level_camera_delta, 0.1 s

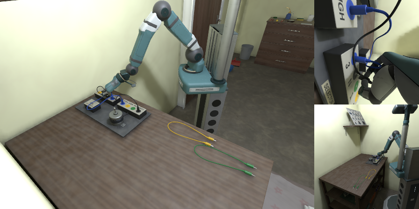R -344 595 930, -67 67 32, -48 -5 -88, 1, tips 17 33 107, 19 54 109, 6 45 63. Base. Camera 667, -1 60 80, 100 2 0

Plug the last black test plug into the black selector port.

R502500499500500500499t501508496i502489494m500500500 B500500500
